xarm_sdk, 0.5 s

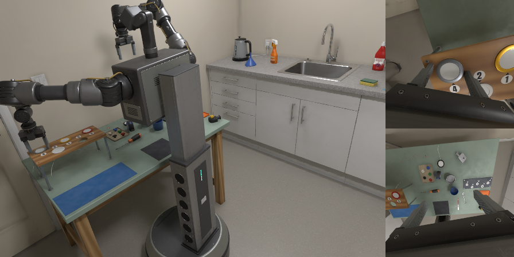R 564 -265 515, 0 0 -100, 0 -100 0, 110. L 559 451 187, 0 -1 -100, -57 -82 0, 76. Base. Camera -879 864 870, 57 -68 -47, -79 -60 -10
right.set_servo_cartesian([563.5, -264.8, 514.6, 180.0, 0.1, 0.0])
right.set_gripper_position(850)
left.set_servo_cartesian([558.7, 451.0, 187.2, 179.7, -0.3, -34.7])
left.set_gripper_position(584)
base.move(0.0, 0.0, 0.0)

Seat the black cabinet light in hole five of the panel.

right.set_servo_cartesian([563.7, -264.9, 514.6, 179.9, 0.1, 0.0])
left.set_servo_cartesian([558.6, 450.6, 206.6, 179.9, -0.2, -34.7])
base.move(0.1, 0.0, 0.0)
